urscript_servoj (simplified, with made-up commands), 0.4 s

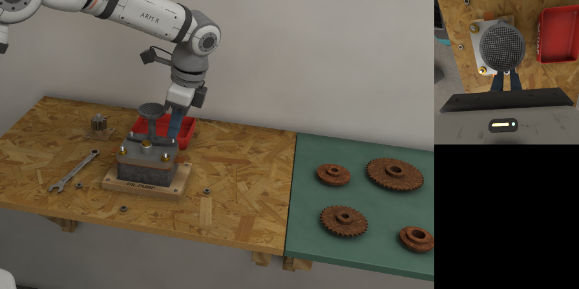R joints 32 25 92 9 70 -135, 520 -251 116, -3 19 -98, 99 16 0, 13. Torso joints 358. Camera -359 -632 685, 81 26 -53, 34 -94 6
servoj([0.5605, 0.4435, 1.6067, 0.1505, 1.2249, -2.3541])
rq_move(226)
set_torso([0.358])

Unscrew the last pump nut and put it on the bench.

servoj([0.5633, 0.4370, 1.5861, 0.1486, 1.2531, -2.3536])
rq_move(230)
